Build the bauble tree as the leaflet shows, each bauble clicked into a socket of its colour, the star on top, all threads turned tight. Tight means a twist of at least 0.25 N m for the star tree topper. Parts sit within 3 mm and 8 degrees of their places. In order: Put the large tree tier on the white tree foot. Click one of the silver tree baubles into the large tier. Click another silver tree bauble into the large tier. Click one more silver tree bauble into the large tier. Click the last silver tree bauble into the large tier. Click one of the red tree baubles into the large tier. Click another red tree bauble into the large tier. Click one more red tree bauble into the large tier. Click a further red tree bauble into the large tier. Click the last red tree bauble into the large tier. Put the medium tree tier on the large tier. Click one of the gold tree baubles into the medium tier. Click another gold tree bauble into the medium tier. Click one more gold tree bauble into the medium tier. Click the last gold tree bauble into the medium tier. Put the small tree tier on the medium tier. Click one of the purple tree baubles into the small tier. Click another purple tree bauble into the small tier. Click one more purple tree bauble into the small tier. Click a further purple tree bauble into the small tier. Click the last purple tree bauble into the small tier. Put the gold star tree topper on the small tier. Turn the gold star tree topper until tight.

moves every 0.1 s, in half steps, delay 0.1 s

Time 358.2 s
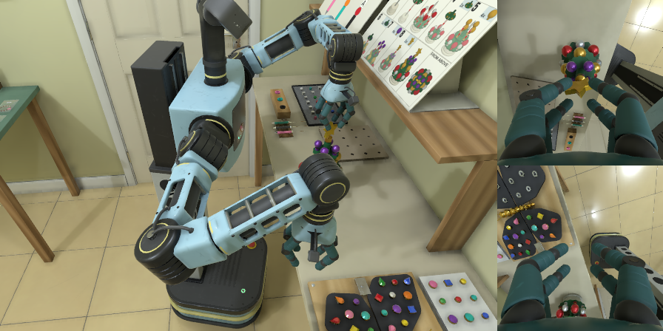C541 R531651348500600500401500517032t519476631i519524631m481523631r481476631e463628335 L560636452500600501408500461022t519519631i519481631m481481631r481519631e549593527

L497498503498342499500
L497498503498342499500e474464499
L498498504500342500500
L499498502500342500500
L499498502500342500500
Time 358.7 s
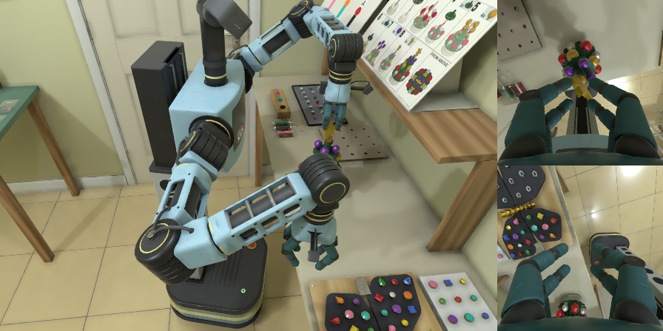C541 R531651348500600500401500517032t519476631i519524631m481523631r481476631e463629335 L560635452500600500493500400022t519519631i519481631m481481631r481519631e544586527

L499500502500342500500
L498500504500342500500
L497498503500342500500
L497498503500342500500
L497498501500342500500
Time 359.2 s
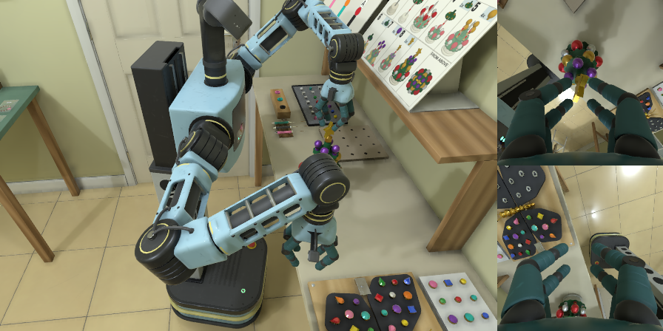C541 R531651348500600500401500517032t519476631i519524631m481523631r481476631e463629335 L560636452500600500586500449022t519519631i519481631m481481631r481519631e539580526

L499498502500344500500e463462481
L499498502500356500500
L498502504500376500500
L498516504500426500500
L498530504500478500500
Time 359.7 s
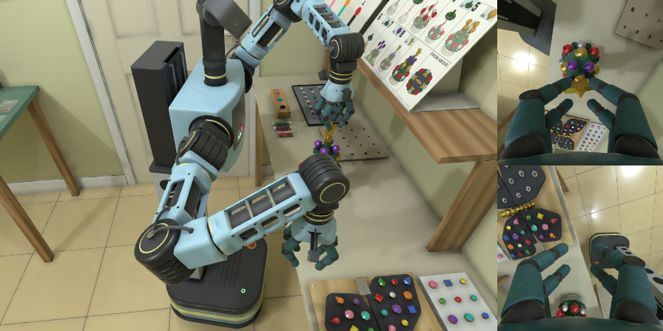C541 R531651348500600500401500517032t519476631i519524631m481523631r481476631e463628335 L560636451500600500589500545022t519519631i519481631m481481631r481519631e532572523

L498530504500532500500
L498520504500572500500
L499506502500606500500
L497502501500628500500e533530510
L497500501500640500500
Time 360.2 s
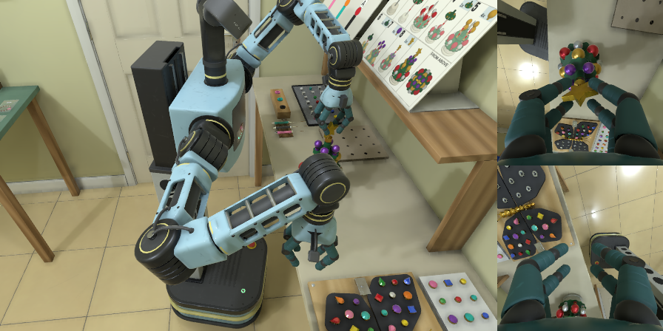C541 R531651348500600500401500517032t519476631i519524631m481523631r481476631e463628335 L560640452500600500599500513022t519519631i519481631m481481631r481519631e535575524

L497500503500644500500
L498500504500644500500m500499500
L498500504498646499500e531536510
L498500504498646499500t500499500
L498500504500646500500
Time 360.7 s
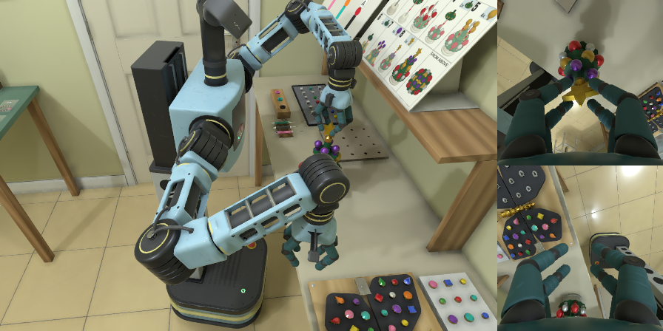C541 R531651348500600500401500517032t519476631i519524631m481523631r481476631e463629335 L560640451500600500565500424022t519519631i519481631m481481631r481519631e541582526

L498500504500646500500
L499500502500646500500e523532502
L499500502500646500500m500498500e514522502
L499500502500646500500
L498500504500646500500
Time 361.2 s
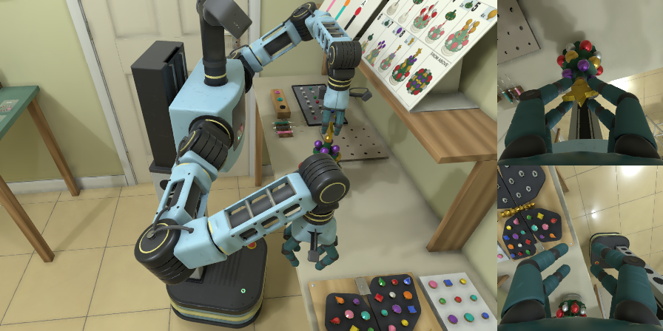C541 R531651348500600500401500517032t519476631i519524631m481523631r481476631e463628335 L560640452500600500479500402021t519518631i519481631m481481631r481519631e546588527

L498500504500646500500t500501500e517530501
L498500504500646500500
L499500502500646500500
L497500501499646502500e516530499
L499500502499648502500
